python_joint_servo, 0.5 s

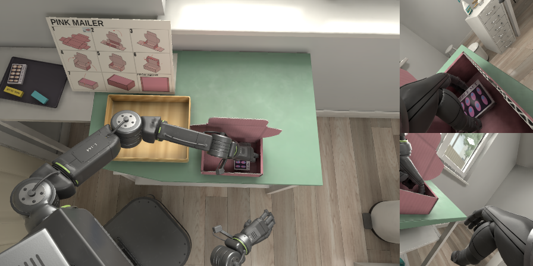R joints 2 49 -22 134 -3 -67 67, 482 -238 848, 45 7 -89, 87 -24 43, 55, tips 13 6 104, 17 73 105, 4 74 106, -11 74 102, -23 74 92. L joints 68 12 -81 71 55 -52 16, 601 -58 795, 5 5 -100, -70 72 0, 58, tips 12 -6 105, 20 -75 105, 5 -77 105, -9 -36 47, -18 -35 43. Torso joints 650. Base. Camera 349 -101 1829, 19 21 -96, 73 -69 0
right.servo_j([0.031, 0.850, -0.389, 2.346, -0.056, -1.166, 1.171])
right.gripper.move(0.055)
right.move_thumb(0.013, 0.006, 0.104)
right.move_index(0.017, 0.073, 0.105)
right.move_middle(0.004, 0.074, 0.106)
right.move_ring(-0.011, 0.074, 0.102)
right.move_little(-0.023, 0.074, 0.092)
left.servo_j([1.191, 0.205, -1.419, 1.238, 0.960, -0.900, 0.279])
left.gripper.move(0.058)
left.move_thumb(0.012, -0.006, 0.105)
left.move_index(0.020, -0.075, 0.105)
left.move_middle(0.005, -0.077, 0.105)
left.move_ring(-0.009, -0.036, 0.047)
left.move_little(-0.018, -0.035, 0.043)
torso.move(0.650)
base.move(0.000, 0.000, 0.000)

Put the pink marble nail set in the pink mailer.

right.servo_j([0.032, 0.850, -0.389, 2.345, -0.055, -1.165, 1.170])
right.gripper.move(0.054)
right.move_index(0.018, 0.073, 0.105)
right.move_middle(0.004, 0.073, 0.106)
right.move_little(-0.023, 0.075, 0.091)
left.servo_j([1.191, 0.201, -1.421, 1.228, 0.964, -0.900, 0.273])
left.gripper.move(0.070)
left.move_thumb(0.012, 0.001, 0.105)
left.move_index(0.020, -0.084, 0.105)
left.move_middle(0.005, -0.081, 0.105)
left.move_ring(-0.008, -0.034, 0.052)
left.move_little(-0.017, -0.033, 0.049)
